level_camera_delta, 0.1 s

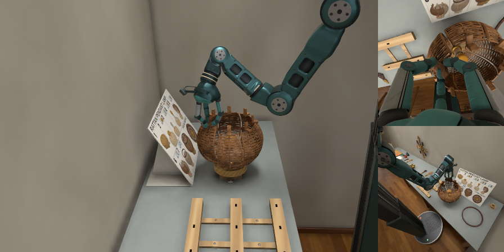R 33 581 1203, 3 100 1, 77 -3 63, 15, tips 0 -18 152, 13 7 152, -12 7 152. Base. Camera 855, -3 44 90, 100 7 0

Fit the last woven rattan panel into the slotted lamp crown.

R503502502500500500485t500515493i481488488m518489489 B500500500
